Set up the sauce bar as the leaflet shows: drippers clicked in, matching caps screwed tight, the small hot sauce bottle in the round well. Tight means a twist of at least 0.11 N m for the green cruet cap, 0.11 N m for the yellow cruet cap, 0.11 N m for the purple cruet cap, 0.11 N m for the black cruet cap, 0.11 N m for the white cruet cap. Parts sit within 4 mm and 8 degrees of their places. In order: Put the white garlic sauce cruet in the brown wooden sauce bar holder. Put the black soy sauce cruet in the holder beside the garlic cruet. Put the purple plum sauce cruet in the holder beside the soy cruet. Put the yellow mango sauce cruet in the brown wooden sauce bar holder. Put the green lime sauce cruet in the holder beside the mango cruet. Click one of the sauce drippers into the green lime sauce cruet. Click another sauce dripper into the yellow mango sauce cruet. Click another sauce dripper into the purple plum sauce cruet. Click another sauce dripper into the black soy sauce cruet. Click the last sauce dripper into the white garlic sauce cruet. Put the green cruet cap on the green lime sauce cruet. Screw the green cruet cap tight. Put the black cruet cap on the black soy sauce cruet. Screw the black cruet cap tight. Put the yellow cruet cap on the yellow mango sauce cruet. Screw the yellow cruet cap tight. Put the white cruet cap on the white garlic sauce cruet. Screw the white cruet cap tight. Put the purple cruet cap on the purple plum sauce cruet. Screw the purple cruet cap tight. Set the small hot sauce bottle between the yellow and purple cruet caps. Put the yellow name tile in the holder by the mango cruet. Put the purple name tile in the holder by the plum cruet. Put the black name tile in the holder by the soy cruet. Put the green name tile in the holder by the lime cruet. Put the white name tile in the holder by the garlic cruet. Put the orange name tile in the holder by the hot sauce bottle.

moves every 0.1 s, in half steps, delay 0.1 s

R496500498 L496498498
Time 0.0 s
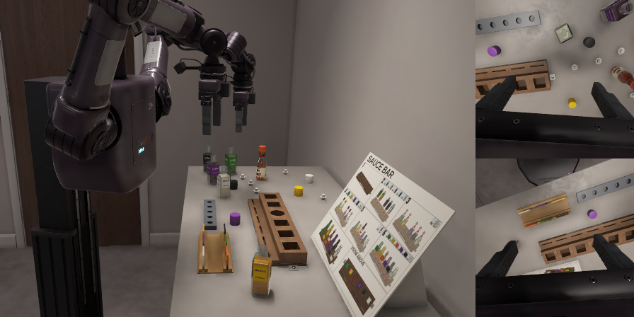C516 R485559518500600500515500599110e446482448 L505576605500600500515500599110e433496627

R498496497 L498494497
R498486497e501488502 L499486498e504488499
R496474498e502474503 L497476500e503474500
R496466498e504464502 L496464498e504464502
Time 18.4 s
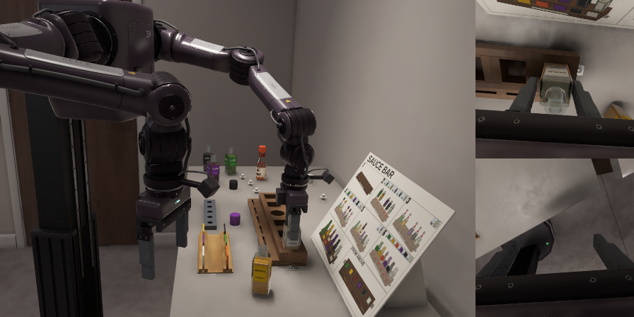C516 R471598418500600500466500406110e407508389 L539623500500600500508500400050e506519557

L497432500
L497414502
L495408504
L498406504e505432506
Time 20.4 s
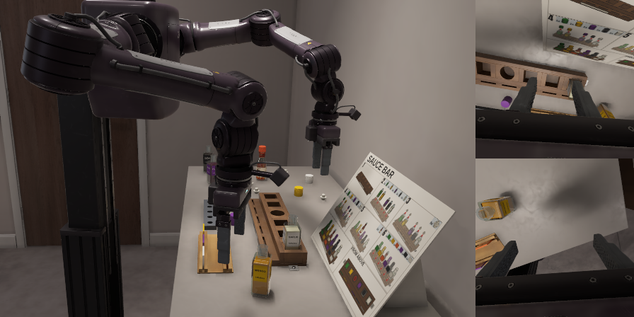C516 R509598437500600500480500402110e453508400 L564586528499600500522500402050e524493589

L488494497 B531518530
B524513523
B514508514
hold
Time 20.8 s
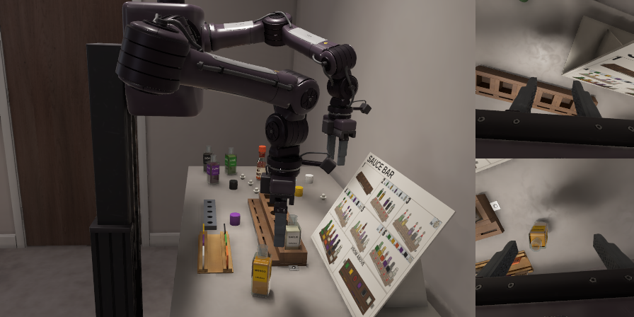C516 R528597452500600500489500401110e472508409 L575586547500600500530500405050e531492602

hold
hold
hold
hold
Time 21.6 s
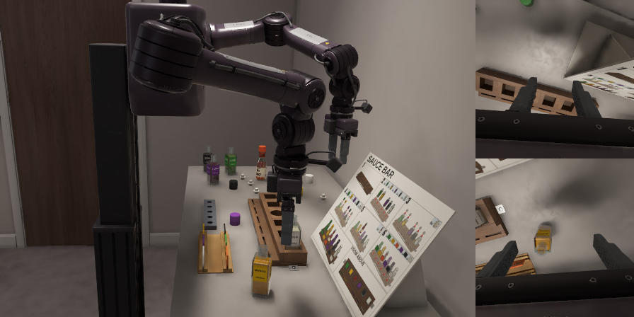C516 R529598452500600500489500401110e473508409 L576586547500600500530500405050e530493602

hold
L485482519500502500518
L470472540500504500500e488462540
L454484565500504500500e481464565
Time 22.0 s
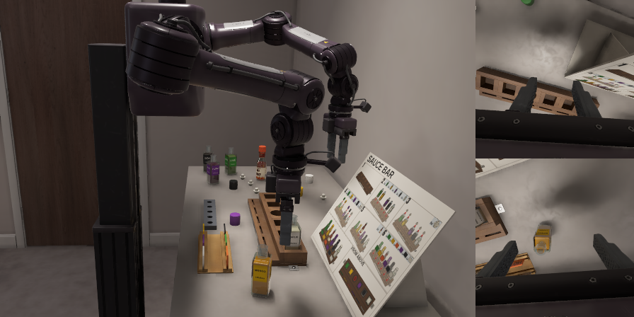C516 R528598451500600500489500401110e472508409 L574584548500600500530500405050e530492604

L439502582500506500500e478484583
L431510588500508500500e471494590
L431510588500508500500
L434512585500508500500
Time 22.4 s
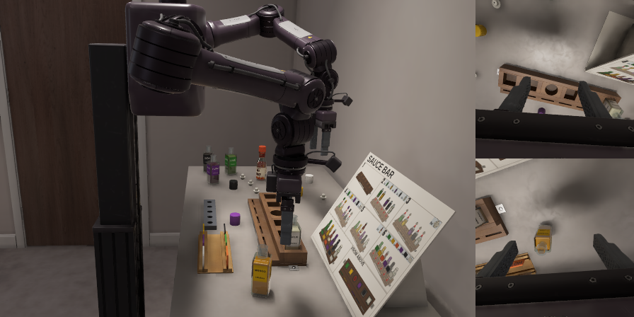C516 R528598452500600500489500401110e473508409 L562583564501600500525500403068e524486622

L436512584500508500500
L434514585501508502500
L433514587500508503500
L431512588498508501500
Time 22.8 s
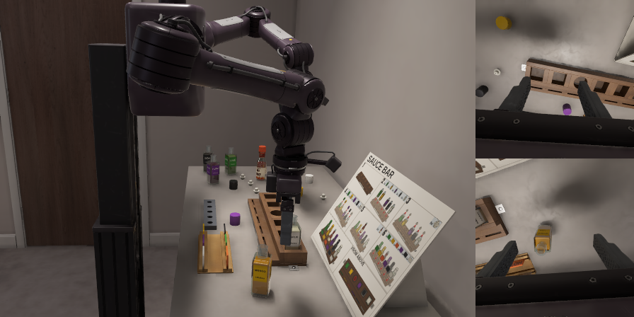C516 R528598451500600500489500401110e472508409 L546587585500600500518500402068e510487646

L434512588500508500500
L434514588503508500500
L433514587501508502500
L434512585500506500500
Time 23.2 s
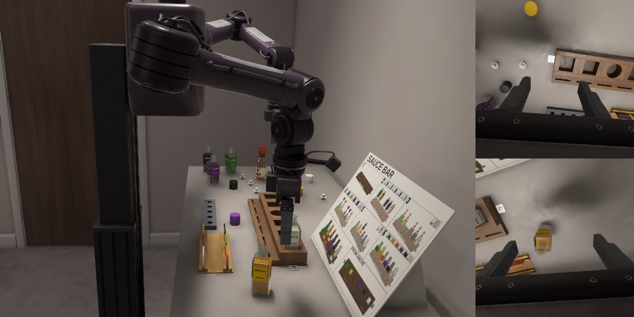C516 R528597452500600500489500401110e472508409 L532590604500600500512500401068e490492662

L434512585500506500500
L434512585500508500500
L433514584500508500500
L433514584501508502500
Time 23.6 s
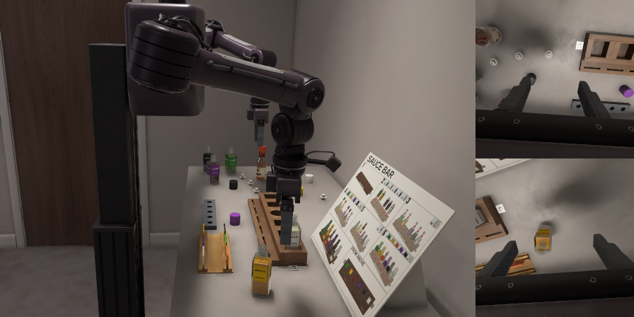C516 R528597452500600500489500401110e472508409 L520592621500600499507499400068e469500669

L433514587503508500500e376544496
L434512585502508499500e382516484
L433512587501508502500e399490479
L434512585501508502500e413478476
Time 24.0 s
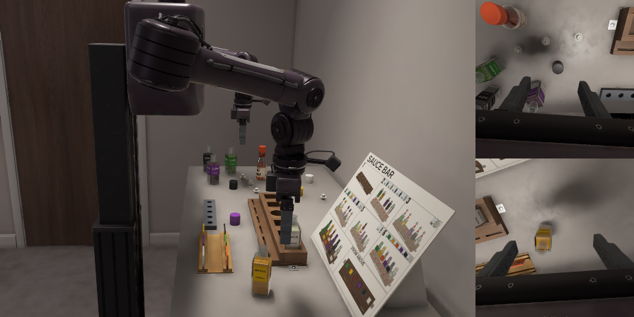C516 R528597452500600500489500401110e473508409 L505596639501600499501499400068e440509669

Re504496499 L436512584502508499500e427462473
L434512585502508499500e441450472
L434512585500508500500e452464474
L434512585500508500500e458480474
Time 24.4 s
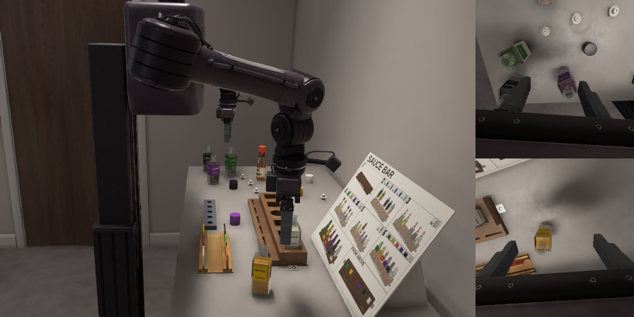C516 R528597452500600500489500401110e473508409 L489599661500600500494500400068e420500661

L436512584502506499500e465486477
L438514580502506499500e474488482
L443514571500506500500e484494489
L459518549500506500500
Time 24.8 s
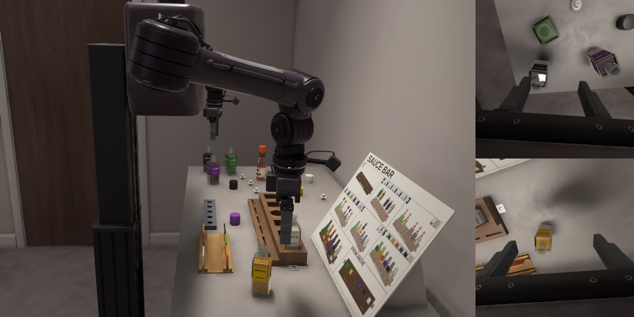C516 R528597452500600500489500401110e473508409 L477602677500600500489500401068e415497657

L478522524
L492514509
hold
hold
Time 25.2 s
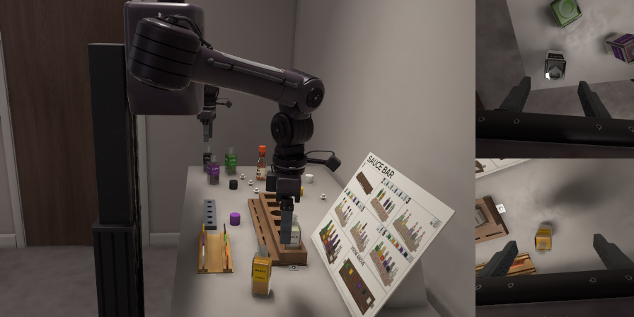C516 R528597452500600500489500401110e473507409 L471606685500600499487499401068e414497657

hold
hold
hold
hold
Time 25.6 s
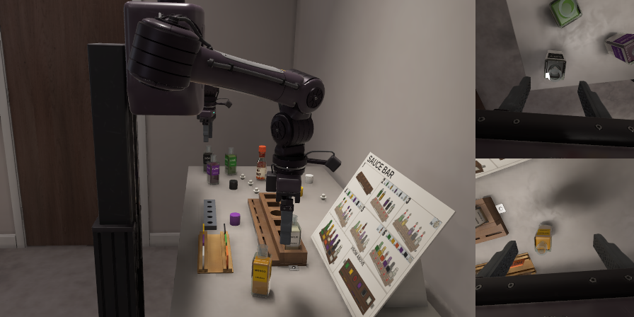C516 R528597452500600500489500401110e473507409 L471606684500600500487500401068e414497657

L500500497
hold
hold
hold
L499516498
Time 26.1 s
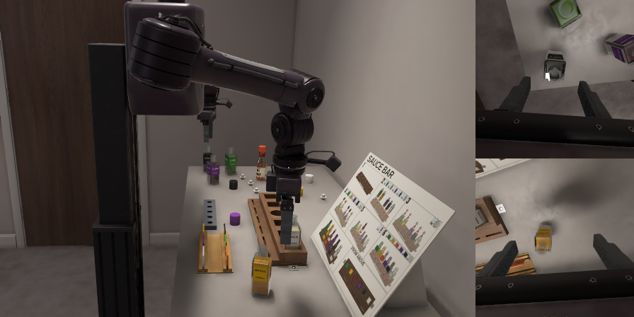C516 R528597452500600500489500401110e473507409 L471606684500600500487500401068e414497657

L500536500500502500500
L500548500
L499552498e521516514
L499550498e520518513
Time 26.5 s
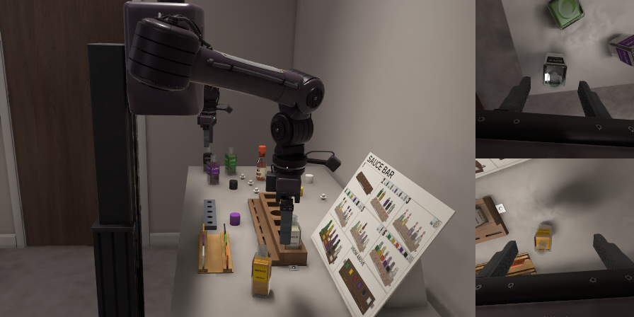C516 R528597452500600500489500401110e473507409 L472613684500600500486500401068e418498660

L499546498502500499500
L496536498
L496526498
hold
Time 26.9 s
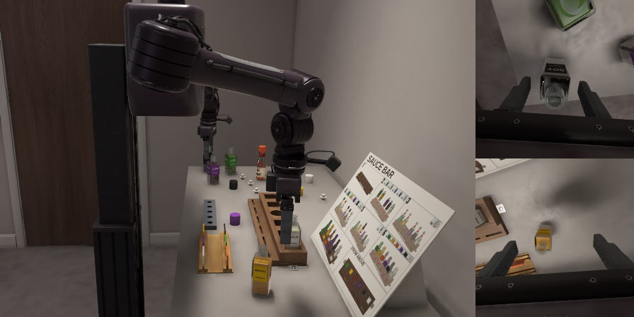C516 R528597452500600500489500401110e473508409 L472623684500600500486500401068e423501662

L499502498
hold
L497498500500500500460
L497498500500500500460
L499498498500500500460
hold
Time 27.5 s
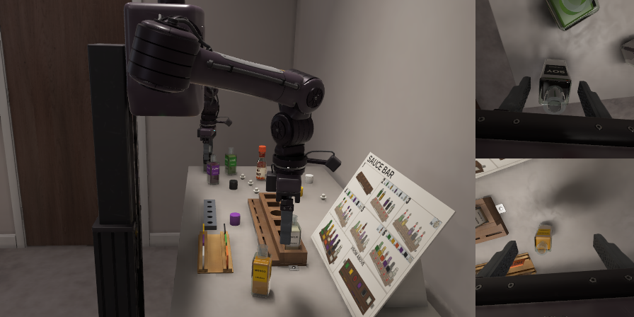C516 R528597452500600500489500401110e473508409 L471625684500600500486500401068e424502663

L499500498500500500460
L497500500500500500460
L497500500500500500490
L497500500500500500490
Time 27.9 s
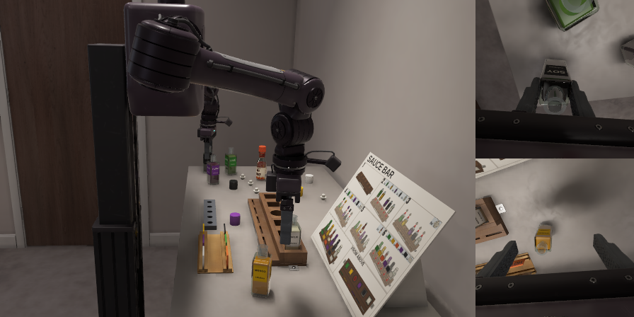C516 R528597452500600500489500401110e473508409 L472625684500600500486500401039e424502663

L497500500500500500490
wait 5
L499468498
L499432498e461484479
L501408494e458482474
L506400485e463480475
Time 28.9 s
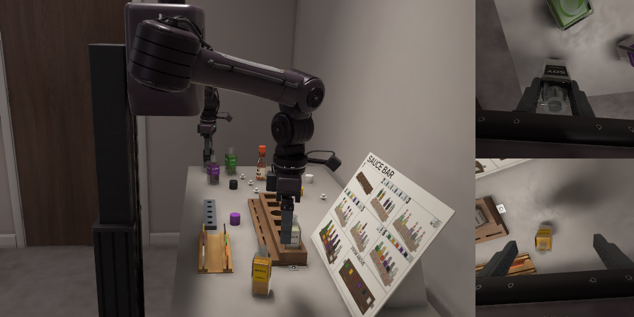C516 R528597452500600500489500401110e473508409 L472615684500600500486500401039e417499659

L524412462e474488482
L544432439500498500500
L554458423500496500500
L558478415500496500500
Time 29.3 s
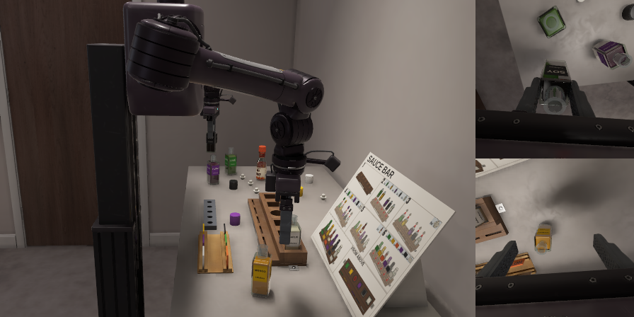C516 R528597452500600500489500401110e473508409 L477599677500600500487500401039e414497657

L559492409500496500500e541516527
L556500409e552520531
L554502409499496498500e564518531
L549504407e574518531
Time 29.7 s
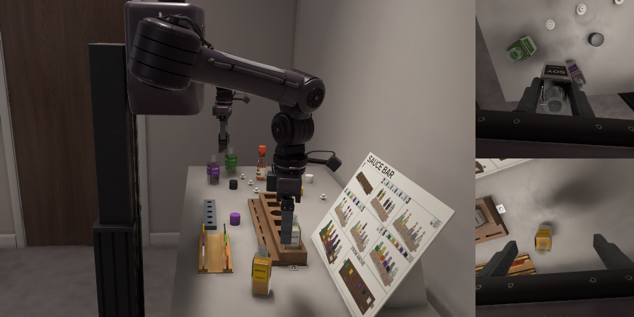C516 R529597452500600500489500401110e473507409 L490597658500600501489501401039e422500662

L549504407499496498500e587520532
L549504407e599518527
L547506404500496500500e611520523
L544506403500496500500
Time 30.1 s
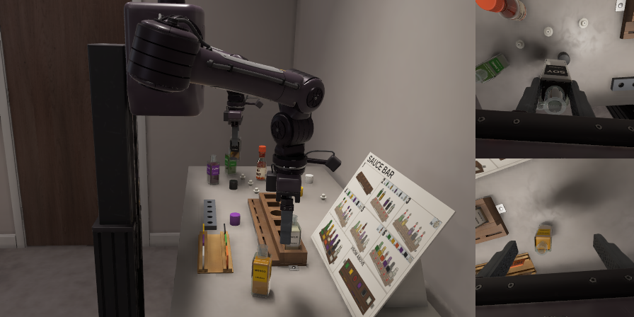C516 R528597452500600500489500401110e473508409 L502598637500600500492500400039e441504669

L544504403499496498500
L540504401
L539504402500496500500e636520474
L537504401500496500500e635516462
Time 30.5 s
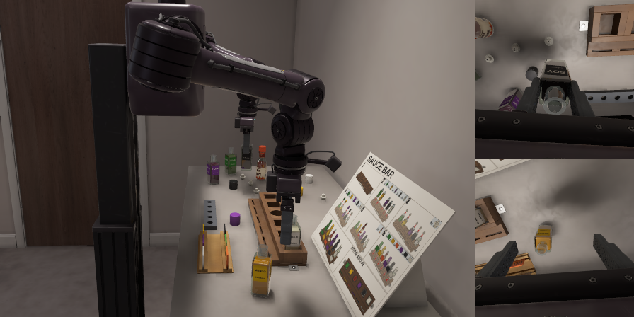C516 R528597452500600500489500401110e473508409 L512600615500600500495500400039e468509670

L536504399499496498500e631504445
L533506399497496500500e626488434
L532504400497496500500e620472420
Re507498500 L531504398500496500500e615468407
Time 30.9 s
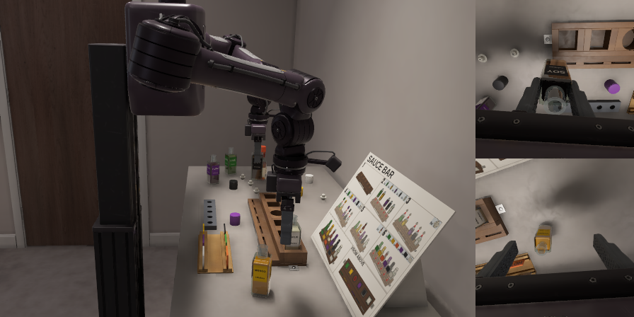C516 R529598452500600500489500401110e472510409 L521602590500600500498500400039e504508654

L529502400500496500500e594486403
L526504399499496498500e576502402
L522506400499496498500e563514404
L522504397e557498396
